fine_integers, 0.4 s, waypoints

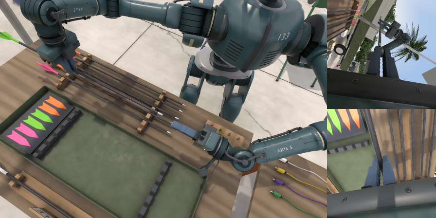R 291 -606 1020, 0 1 -100, -95 30 0, 7. L 426 -218 1022, -30 -95 0, 30 -9 95, 7. Base. Camera 664 -260 1517, -50 -1 -87, -17 98 9
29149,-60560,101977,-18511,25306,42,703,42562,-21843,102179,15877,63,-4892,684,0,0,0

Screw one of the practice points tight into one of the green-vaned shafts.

29145,-60546,102016,-18515,25303,38,0,42082,-22261,102178,15888,52,-4893,32,15,5,-2
